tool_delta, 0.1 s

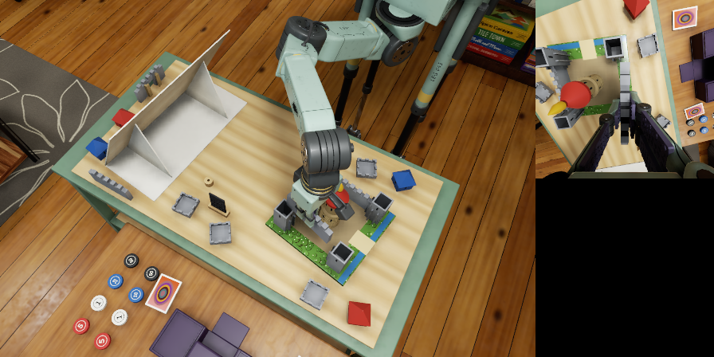R 88 780 339, -1 100 -1, -74 -1 -67, 11. Base. Camera 985, 0 88 48, 100 0 0

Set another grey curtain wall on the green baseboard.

R510489524500500486489 B500500500
